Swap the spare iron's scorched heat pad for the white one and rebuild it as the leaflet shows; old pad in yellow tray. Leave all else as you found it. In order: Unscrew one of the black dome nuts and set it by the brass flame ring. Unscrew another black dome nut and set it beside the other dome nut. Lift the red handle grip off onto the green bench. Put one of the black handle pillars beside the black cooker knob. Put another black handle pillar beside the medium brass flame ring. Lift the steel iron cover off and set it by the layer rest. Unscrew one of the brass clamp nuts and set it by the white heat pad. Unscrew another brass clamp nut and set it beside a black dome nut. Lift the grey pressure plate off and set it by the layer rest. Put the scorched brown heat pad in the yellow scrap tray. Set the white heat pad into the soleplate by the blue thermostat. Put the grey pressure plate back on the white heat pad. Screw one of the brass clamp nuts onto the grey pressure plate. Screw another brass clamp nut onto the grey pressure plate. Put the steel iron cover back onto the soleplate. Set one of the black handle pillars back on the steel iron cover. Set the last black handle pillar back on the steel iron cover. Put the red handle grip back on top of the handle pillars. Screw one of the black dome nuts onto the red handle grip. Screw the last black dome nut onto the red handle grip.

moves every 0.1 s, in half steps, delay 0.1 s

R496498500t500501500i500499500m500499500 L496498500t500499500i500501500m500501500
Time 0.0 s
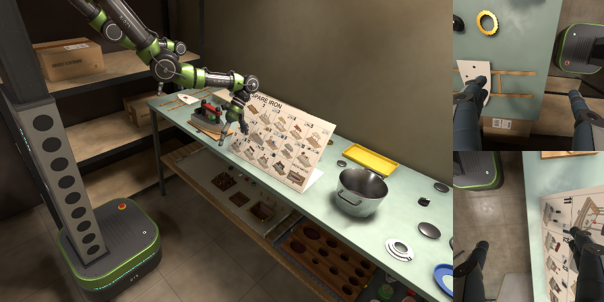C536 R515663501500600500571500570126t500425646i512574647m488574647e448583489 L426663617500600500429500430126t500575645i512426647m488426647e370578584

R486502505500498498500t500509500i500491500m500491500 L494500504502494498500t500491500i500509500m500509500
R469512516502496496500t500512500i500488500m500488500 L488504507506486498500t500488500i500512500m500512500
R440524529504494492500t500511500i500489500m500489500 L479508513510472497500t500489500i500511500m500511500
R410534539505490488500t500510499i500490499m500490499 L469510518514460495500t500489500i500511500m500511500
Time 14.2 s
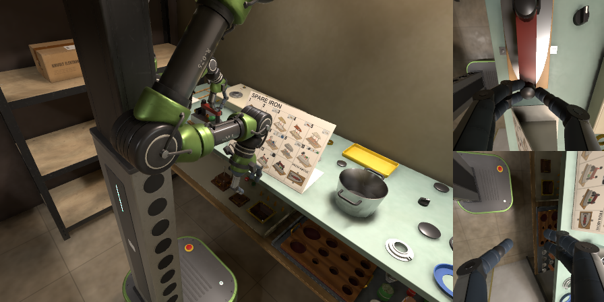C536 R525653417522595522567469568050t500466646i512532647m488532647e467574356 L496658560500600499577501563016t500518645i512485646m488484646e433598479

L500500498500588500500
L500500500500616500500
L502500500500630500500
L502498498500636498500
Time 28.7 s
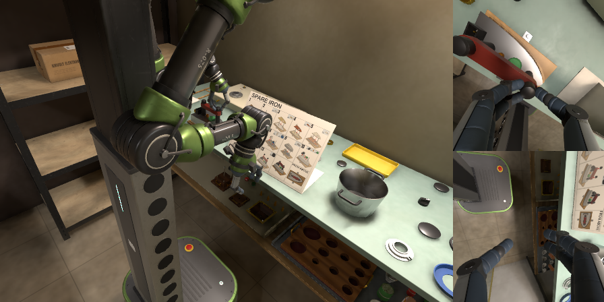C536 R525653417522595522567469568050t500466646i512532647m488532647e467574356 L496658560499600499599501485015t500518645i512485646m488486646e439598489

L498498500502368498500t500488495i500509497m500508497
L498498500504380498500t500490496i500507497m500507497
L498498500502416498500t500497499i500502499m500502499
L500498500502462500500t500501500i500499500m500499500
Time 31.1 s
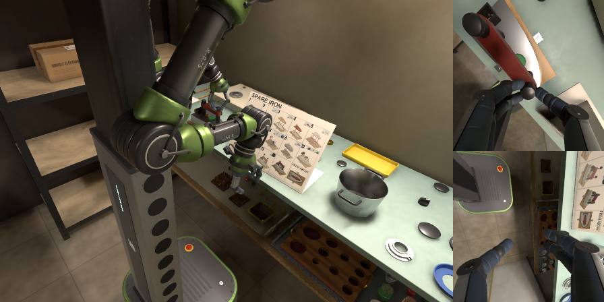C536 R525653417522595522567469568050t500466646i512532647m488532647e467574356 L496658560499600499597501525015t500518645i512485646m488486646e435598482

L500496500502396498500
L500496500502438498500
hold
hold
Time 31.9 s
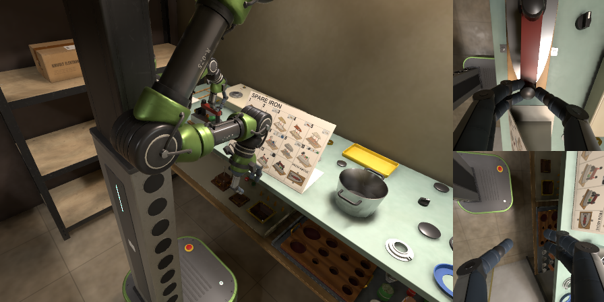C536 R525653417522595522567469568050t500466646i512532647m488532647e467574356 L496658560500600500575500566015t500517645i512485646m488486646e433598479

Lt500494498i500505498m500505498
L498498500500506500500t500499500i500501500m500501500
L498498500500540502500t500502500i500498500m500499500
L498498498500578502500t500503500i500497500m500497500
L500500498500610500500
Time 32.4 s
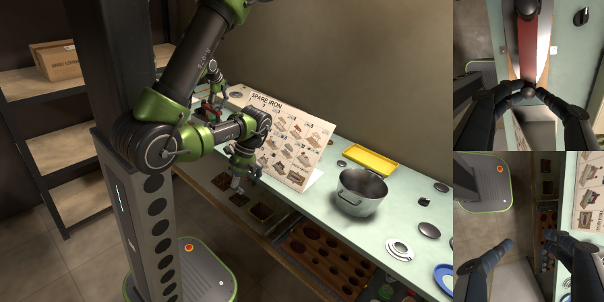C536 R525653417522595522567469568050t500466646i512532647m488532647e467574356 L496658560499600500586501550019t500520645i512484647m488484646e433598480

L500500500500626498500
L500500500500636498500
L500498500500638498500
L500498500498638498500
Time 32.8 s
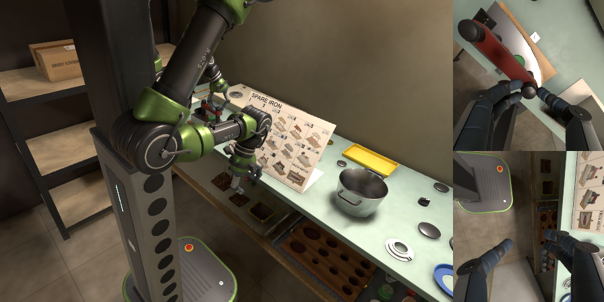C536 R525653417522595522567469568050t500466646i512532647m488532647e467574356 L496658560499600500597501475022t500521645i512482647m488482646e438598488

L500498500498636500500i500502500m500501500
L500498498498604500500t500499500i500505500m500504500
L500498498498560500500t500501500
Li500502500m500504500
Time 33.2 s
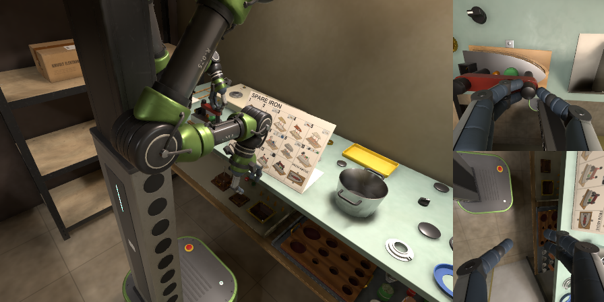C536 R525653417522595522567469568050t500466646i512532647m488532647e467574356 L496658560500600500561500421020t500521645i512484647m488484647e444597498

L500498498500502500500t500499500m500501500
L500498498500466500500t500494498i500505498m500504498
L500498498500422500500t500488496i500509496m500508496
L500500498500384500500t500487496i500511496m500510496
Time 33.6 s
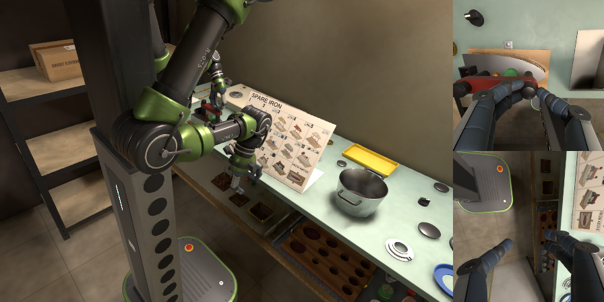C536 R525653417522595522567469568050t500466646i512532647m488532647e467574356 L496658560500600500573500431017t500519644i512485646m488486646e443597496

L500498498500368500500
L500498498500362500500t500489496
L500498500502362500500
L498498500502366500500
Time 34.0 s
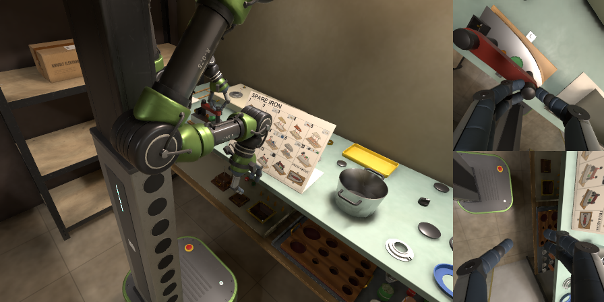C536 R525653417522595522567469568050t500466646i512532647m488532647e467574356 L496658560499600499600501495015t500518644i512486646m488486646e438598488

L498498500502370498500
L500496500502396498500t500495498i500505498m500505498
L500496500504436498500t500499500i500499500m500499500
L500498500502494498500t500501500i500498500m500498500
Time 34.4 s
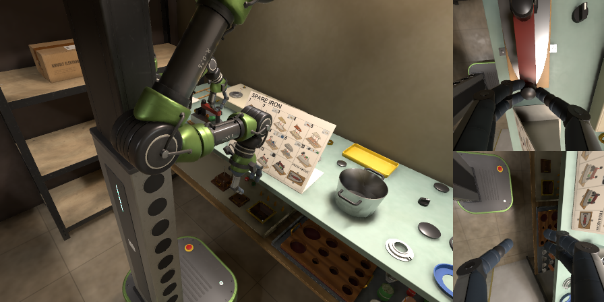C536 R525653417522595522567469568050t500466646i512532647m488532647e467574356 L496658560500600499579501561016t500519644i512486646m488486646e433598480

L500498500502552500500t500502500i500498500m500498500
L500498498500596500500
L500498498500620500500
L502498500500632498500
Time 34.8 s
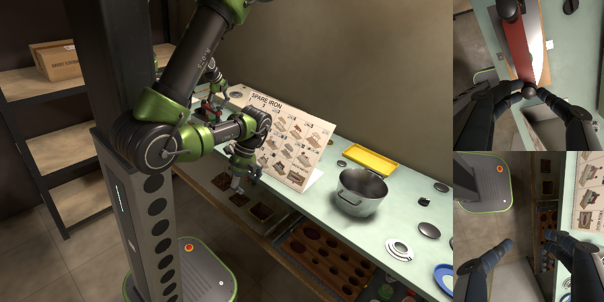C536 R525653417522595522567469568050t500466646i512532647m488532647e467574356 L496658560499600499597501526021t500522645i512484646m488484646e435598482

L500500500500636498500
L500498500500638498500t500499500
L500498500500638500500t500498500
L500498500500624500500t500498501i500505500m500504500
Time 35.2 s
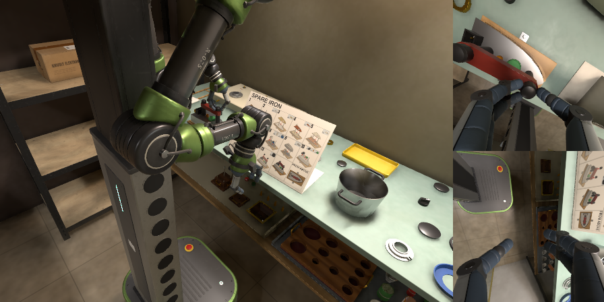C536 R525653417522595522567469568050t500466646i512532647m488532647e467574356 L496658560500600501584500446021t500521645i512483646m488484646e441598493

L500498498498582500500t500502501
Li500499500
Lt500497499i500503498m500501499
L500500498500488500500t500491497i500507497m500505498
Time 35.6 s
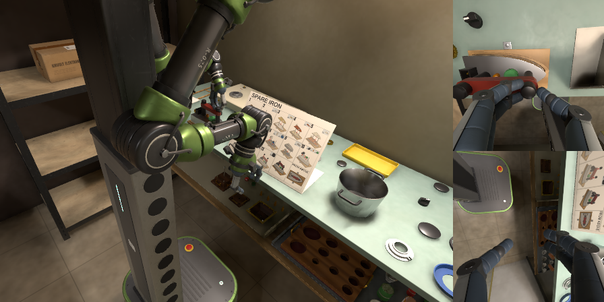C536 R525653417522595522567469568050t500466646i512532647m488532647e467574356 L496658560500600500560500420021t500522645i512483647m488486647e444597498

L500500500500444500500t500486495i500511496m500508496
L500500500500402500500i500511496m500509496
L500498500500374500500t500489496
L500498500500366500500
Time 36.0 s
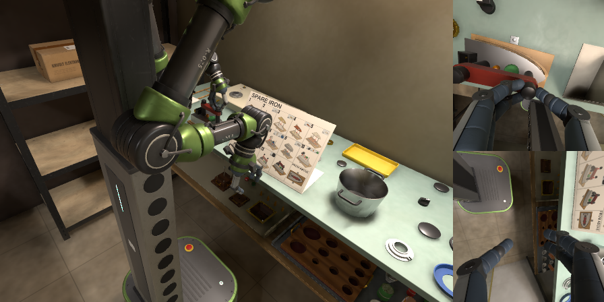C536 R525653417522595522567469568050t500466646i512532647m488532647e467574356 L496658560499600500590500455015t500518644i512485646m488486645e440598492

L500498500502364500500
L500498500502364500500
L500498500502368498500
L500498502502380498500t500492497i500507498m500506498
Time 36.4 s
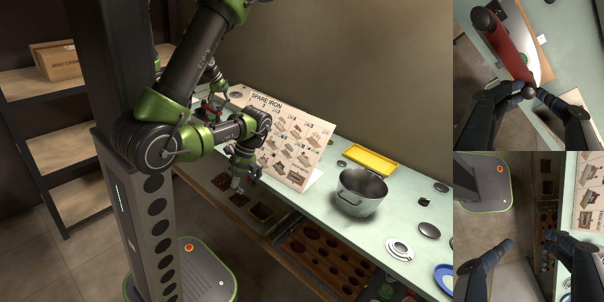C536 R525653417522595522567469568050t500466646i512532647m488532647e467574356 L496658560499600499597501525015t500518644i512485646m488487645e436598483

L500498502502416498500t500497499i500502499m500502499
L500498502502462498500t500501500i500499500m500499500
L500498500500526500500t500502500i500498500m500499500
L498498498500576500500i500499500
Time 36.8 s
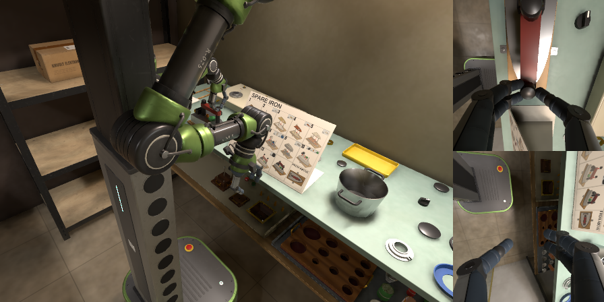C536 R525653417522595522567469568050t500466646i512532647m488532647e467574356 L496658560500600500576500565018t500519644i512484646m488485646e433598479

L500500498500612500500
L500500500500628498500
L502498500500634498500
L500498500500638498500
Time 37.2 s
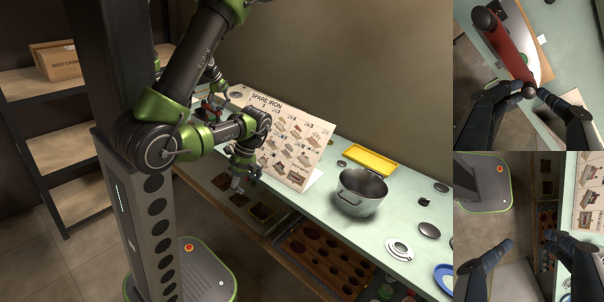C536 R525653417522595522567469568050t500466646i512532647m488532647e467574356 L496658560499600500600501495020t500521644i512483646m488485646e437598485

L500498500500638500500
L500498498498638500500t500501501i500501500m500498501
L500498498498604500500t500502501i500504500
L500498498498560500500t500502501
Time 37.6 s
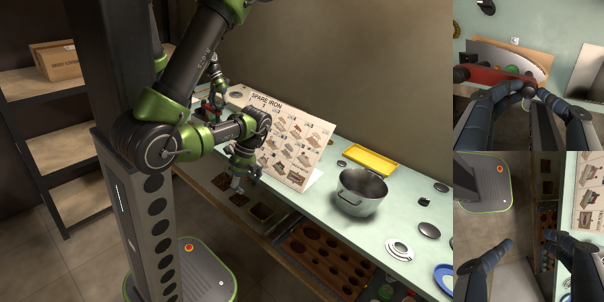C536 R525653417522595522567469568050t500466646i512532647m488532647e467574356 L496658560500600501567500426022t500522645i512483647m488483646e443597497

Lt500497499i500503499m500502499
L500498498500502502500t500492498i500506498m500507498
L498498498500466500500t500486495i500509496m500510496
L500498498500420500500t500489496
